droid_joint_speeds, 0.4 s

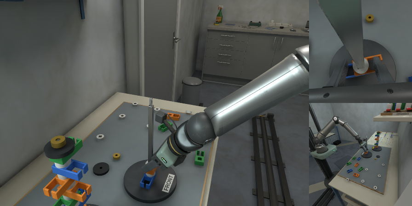R joints -52 49 -33 96 -15 10 58, 664 244 91, 63 -10 -77, -15 -99 0, 48. Torso joints 574. Base. Camera 496 734 566, 27 -84 -46, -95 -32 2

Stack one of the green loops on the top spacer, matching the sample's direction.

[-0.09, -0.15, -0.05, 0.18, -0.03, -0.04, -0.03, 0.56, 0.000, 0.000, 0.000, 0.000]
